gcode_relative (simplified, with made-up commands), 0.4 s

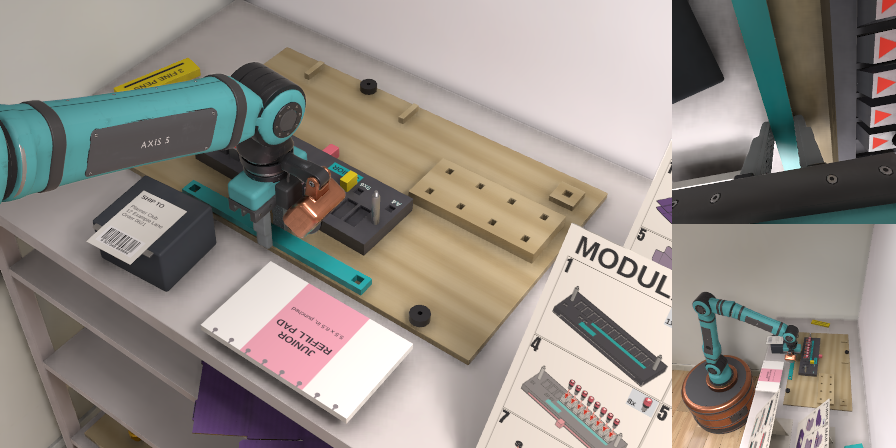R 683 -120 844, 0 0 -100, 100 -7 0, 24. Camera -62 -721 1820, 59 39 -71, 55 -84 -1

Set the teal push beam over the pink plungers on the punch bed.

G91 G1 X3.3 Y1.2 Z21.4 A0.0 B0.0 C0.0 S16.1
